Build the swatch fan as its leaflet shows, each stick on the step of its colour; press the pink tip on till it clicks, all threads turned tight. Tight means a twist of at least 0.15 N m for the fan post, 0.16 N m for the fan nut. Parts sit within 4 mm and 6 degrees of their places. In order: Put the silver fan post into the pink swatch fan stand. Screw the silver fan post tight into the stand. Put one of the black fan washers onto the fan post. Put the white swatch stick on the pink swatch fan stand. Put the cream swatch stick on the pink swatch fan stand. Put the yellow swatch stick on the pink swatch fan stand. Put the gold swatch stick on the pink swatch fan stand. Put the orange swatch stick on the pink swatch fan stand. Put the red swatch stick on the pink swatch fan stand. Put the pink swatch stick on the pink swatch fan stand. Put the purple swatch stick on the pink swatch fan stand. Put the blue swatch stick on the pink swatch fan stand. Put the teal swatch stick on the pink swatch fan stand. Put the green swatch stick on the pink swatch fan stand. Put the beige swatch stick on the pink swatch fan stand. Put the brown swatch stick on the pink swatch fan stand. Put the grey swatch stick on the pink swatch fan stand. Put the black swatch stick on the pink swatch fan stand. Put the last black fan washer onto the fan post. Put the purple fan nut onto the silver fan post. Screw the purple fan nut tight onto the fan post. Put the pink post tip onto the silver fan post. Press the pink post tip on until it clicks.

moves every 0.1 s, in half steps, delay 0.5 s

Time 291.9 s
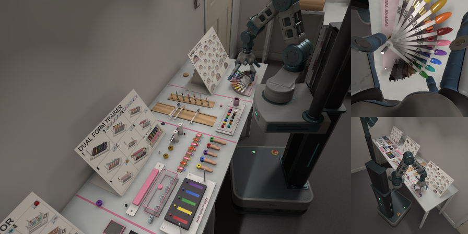C543 R594723575500600500452500587132t500425657i622500640m500576658r379500641e623601541

Rr498500498
Ri501500499
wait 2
R500488500
R500474500
R500454500
R497440498
R488444489500504500500
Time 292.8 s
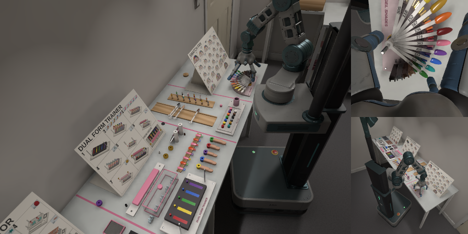C543 R594723575500600500452500587142t500419657i624500638m500580658r376500638e623601541

R474458477500508500500
R452474461498514499500
R433484446498520499500
R420490437500524500500
R415494430499526502500
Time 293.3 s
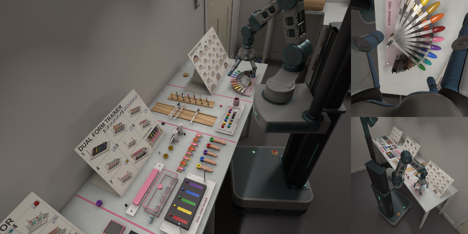C543 R593712574500600500452500588142t500419657i624500638m500580658r376500638e629597534

R414494427499526502500e461506497
R413494429499526502500e458508497
R415494430499526502500e450508499
R411496432499526502500e442508499
R409498434500526500500
